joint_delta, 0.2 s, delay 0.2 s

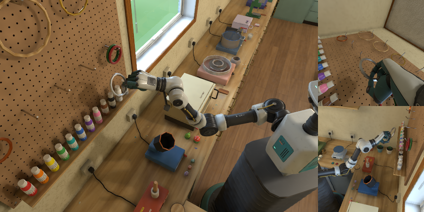R joints 70 11 79 0 -44 -26, 713 -365 670, 85 -45 -28, 45 33 83, 0, tips 17 37 105, 19 55 108, 7 45 63, -10 43 56, -22 41 51. Torso joints 448. Camera 755 329 1303, -18 -64 -75, -96 27 0

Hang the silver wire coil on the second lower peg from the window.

R528509483527502478500t504512495i503486489m500500500r501499500l501500501
